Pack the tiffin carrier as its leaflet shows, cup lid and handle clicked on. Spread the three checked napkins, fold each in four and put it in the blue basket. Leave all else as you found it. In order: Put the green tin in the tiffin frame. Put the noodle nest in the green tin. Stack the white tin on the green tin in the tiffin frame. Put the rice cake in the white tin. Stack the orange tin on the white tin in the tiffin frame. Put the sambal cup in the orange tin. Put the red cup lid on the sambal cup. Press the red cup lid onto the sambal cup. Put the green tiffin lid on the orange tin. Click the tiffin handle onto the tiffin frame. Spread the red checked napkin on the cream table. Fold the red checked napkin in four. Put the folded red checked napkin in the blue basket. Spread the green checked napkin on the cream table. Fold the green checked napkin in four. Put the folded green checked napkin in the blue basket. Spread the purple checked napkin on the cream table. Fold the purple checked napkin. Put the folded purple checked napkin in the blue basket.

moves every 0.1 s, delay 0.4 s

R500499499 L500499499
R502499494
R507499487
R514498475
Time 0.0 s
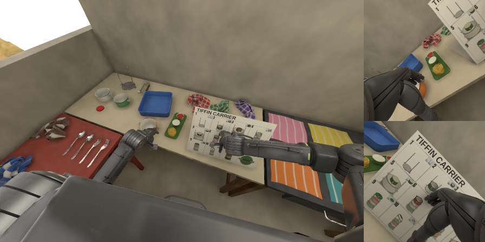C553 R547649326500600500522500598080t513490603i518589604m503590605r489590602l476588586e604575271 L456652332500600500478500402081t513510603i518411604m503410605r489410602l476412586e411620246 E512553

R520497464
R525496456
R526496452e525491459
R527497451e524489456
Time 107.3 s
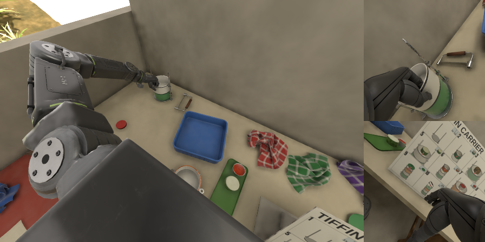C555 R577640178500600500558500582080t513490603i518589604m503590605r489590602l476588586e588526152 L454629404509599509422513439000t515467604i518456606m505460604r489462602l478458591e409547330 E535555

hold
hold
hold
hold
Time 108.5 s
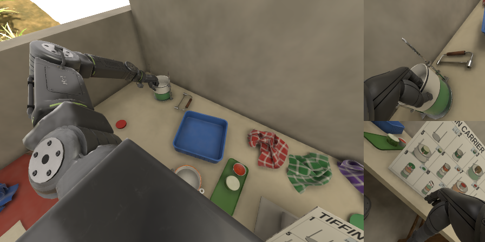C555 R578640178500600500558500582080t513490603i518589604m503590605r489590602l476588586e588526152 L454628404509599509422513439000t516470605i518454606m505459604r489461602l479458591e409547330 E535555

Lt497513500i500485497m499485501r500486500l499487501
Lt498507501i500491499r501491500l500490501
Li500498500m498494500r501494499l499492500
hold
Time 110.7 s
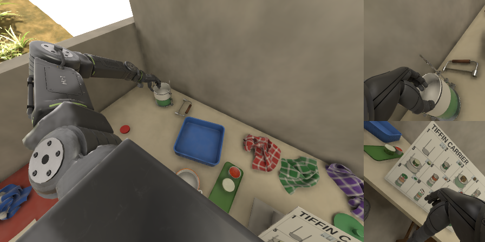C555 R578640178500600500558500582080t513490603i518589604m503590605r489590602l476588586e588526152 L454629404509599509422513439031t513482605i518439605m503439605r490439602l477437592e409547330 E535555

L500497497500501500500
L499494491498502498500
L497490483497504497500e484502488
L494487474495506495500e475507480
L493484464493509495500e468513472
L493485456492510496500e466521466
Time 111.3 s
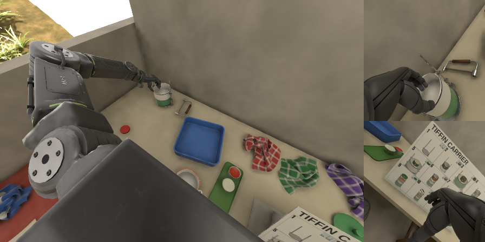C555 R578640178500600500558500582080t513490603i518589604m503590605r489590602l476588586e588526152 L454628404509599509422513439031t513482605i518439605m503439605r490439602l477437592e408547330 E535555

L493487452492510498500e466531461
L495491452492509501500e471543459
L497494457494507504500e479552461
L502497465497503507500e489558465
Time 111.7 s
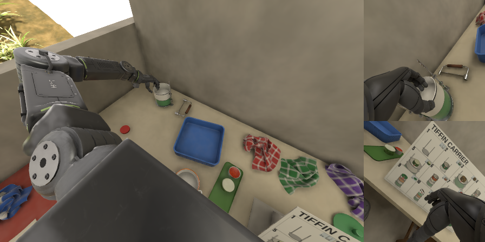C555 R578640178500600500558500582080t513490603i518589604m503590605r489590602l476588586e588526152 L453624395515599502418513445031t513482605i518439605m503439605r490439602l477437592e399551322 E535555

L505499475499498509500e500562471
L507498485502493509500e509562477
L508496493503490508500e516557484
L508494499505488507500e519548489
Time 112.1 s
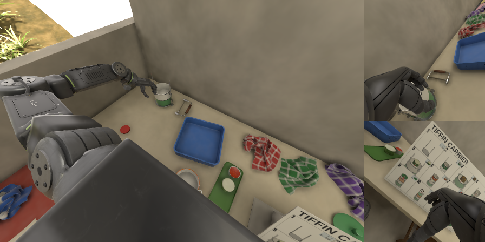C555 R578640178500600500558500582080t513490603i518589604m503590605r489590602l476588586e588526152 L451621380513599494413508452031t513482605i518439605m503439605r490439602l477437592e391566309 E535555

L506493502504489505500e518536494
L504494502503491503500e514524497
L502496501502495502500e508513499
hold
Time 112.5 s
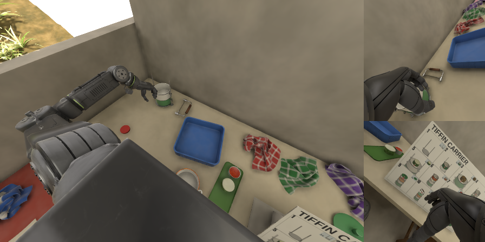C555 R578640178500600500558500582080t513490603i518589604m503590605r489590602l476588586e588526152 L453620375504600496416501446031t513482605i518439605m503439605r490439602l477437592e394585302 E535555

hold
L500500500
hold
hold
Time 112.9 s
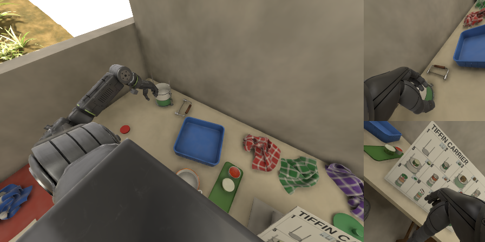C555 R578640178500600500558500582080t513490603i518589604m503590605r489590602l476588586e588526152 L454619376500600500422500438031t513482605i518439605m503439605r490439602l477437592e398591301 E535555

hold
hold
hold
L499500500
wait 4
Lt500502500i500497501
Lt500509501i501489502m500493501r500507498l501503500
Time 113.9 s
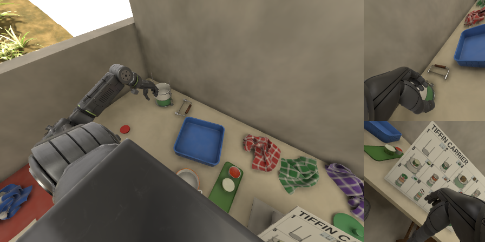C555 R578640178500600500558500582080t513490603i518589604m503590605r489590602l476588586e588526152 L454619376500600500422500438031t513482605i518439605m503439605r490439602l477437592e398591301 E535555

Lt500519501i501482502m501483502r501520485l503518494
Lt500524499i502477499m502476501r502526467l505529478
Lt500520497i502483497m502478499r502519458l504525464
Lr501508473l501512467
Ll500501480
Lr500500498l501500495
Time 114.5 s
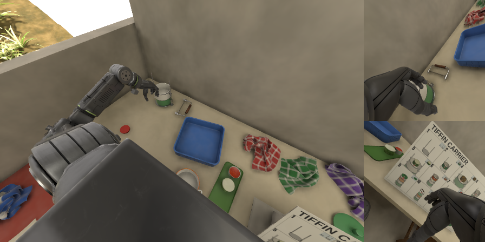C555 R578640178500600500558500582080t513490603i518589604m503590605r489590602l476588586e588526152 L454619376500600500422500438065t513499606i519420607m504424607r490459586l480456585e398591301 E535555

Li500499500r500499496l501499497
hold
Lr500500498l500500499
L501500499r500500499
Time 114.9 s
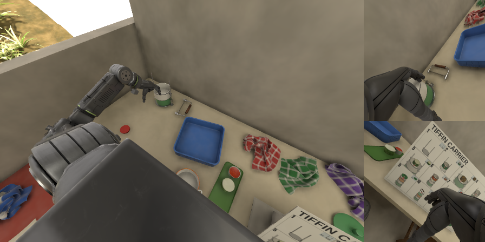C555 R578640178500600500558500582080t513490603i518589604m503590605r489590602l476588586e588526152 L454619376500600500422500438081t513511603i520411604m505410605r492467559l482468552e398591301 E535555

L506501494500502500500e496495499
L512503486500504500500e493491497
L522505476500508500500l500500499e492492495
L530506467500511500500
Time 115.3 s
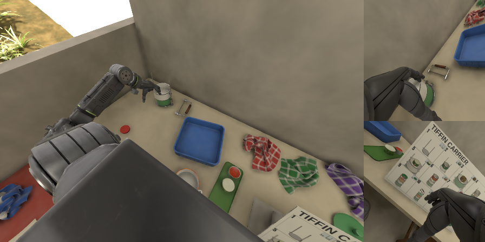C555 R578640178500600500558500582080t513490603i518589604m503590605r489590602l476588586e588526152 L454619376500600500422500438081t513511603i520411604m505410605r492467556l482467551e398591301 E535555

L535507461500513499500
L537508458500514499500
L537508458499514499500
L537508458499514500500
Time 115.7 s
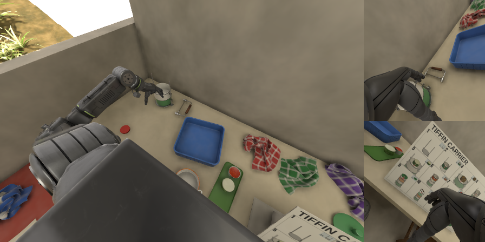C555 R578640178500600500558500582080t513490603i518589604m503590605r489590602l476588586e588526152 L460620369500600500417500444081t513511603i520411604m505410605r492466556l482468550e396589300 E535555

L537508458499514500500
L538508458500514499500
L538508458500514499500
L538508458500514499500
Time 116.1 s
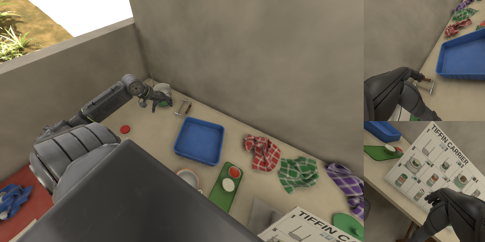C555 R578640178500600500558500582080t513490603i518589604m503590605r489590602l476588586e588526152 L472623355500600500409500458081t513511603i520411604m505410605r492466555l482468550e396591299 E535555

L537508459499514500500
L537508459499514500500
L538507459499514499500
L538508458500514499500e522514513
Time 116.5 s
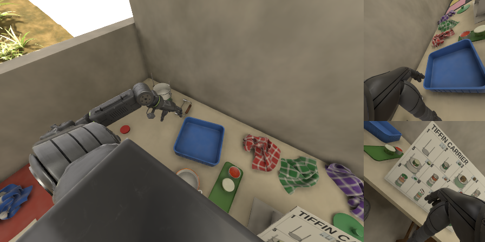C555 R578640178500600500558500582080t513490603i518589604m503590605r489590602l476588586e588526152 L485626341500600501404500473081t513511603i520411604m505410605r492466555l482468550e399593300 E535555

L538507458500514499500e525516513
L537508459500514500500e527513516
L538508459499513499500e530513517
L538508459499513499500e533512517
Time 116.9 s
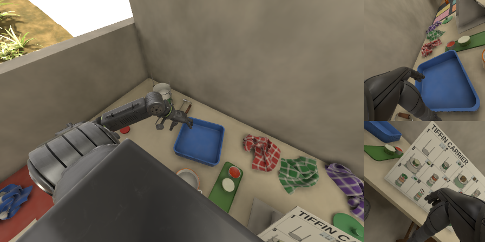C555 R578640178500600500558500582080t513490603i518589604m503590605r489590602l476588586e588526152 L497629328500600500401500488081t513511603i520411604m505410605r492466555l482468550e405598304 E535555

L538508459499513499500e535512518
L538508459500513500500e539511517
L537509459500513500500e542511516
L538508459500513500500e544509516
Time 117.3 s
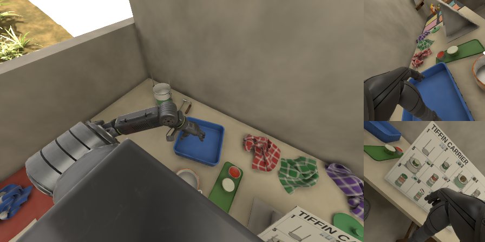C555 R577640178500600500558500582080t513490603i518589604m503590605r489590602l476588586e587526152 L510631314500600500400500504081t513511603i520411604m505410605r492466555l482468550e415603309 E535555

L538508459500513499500e546511511
L538508459500513499500e548508511
L537508459500513499500e550510505
L537508459499513500500e551507504
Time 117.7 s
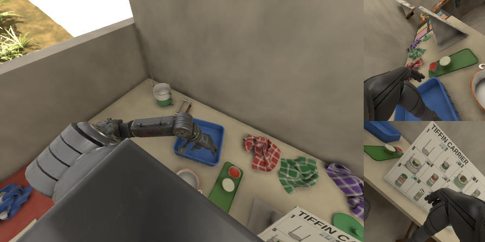C555 R577640178500600500558500582080t513490603i518589604m503590605r489590602l476588586e587526152 L522634300500600500402500519081t513511603i520411604m505410605r492466555l482468550e428607314 E535555

L537508459499513500500e552505503
L537508460500513500500
L532507465500512499500
L525505473500509499500
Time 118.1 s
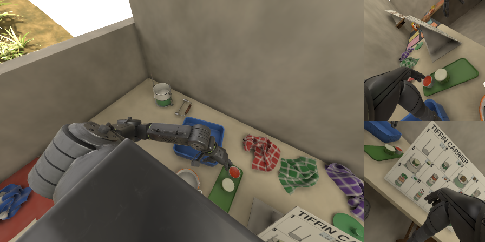C555 R577640178500600500558500582080t513490603i518589604m503590605r489590602l476588586e587526152 L535637286500600500406500533081t513511603i520411604m505410605r492466555l482468550e445610317 E535555

L515503483
hold
L501500497500501500500
hold
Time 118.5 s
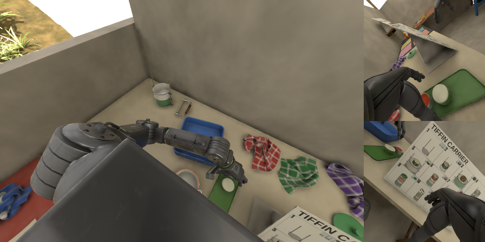C555 R577640178500600500558500582080t513490603i518589604m503590605r489590602l476588586e587526152 L546640274500600500411500546081t513511603i520411604m505410605r492466555l482468550e460611315 E535555

hold
hold
L499504500t500494501i500505501m500505500
L499509500
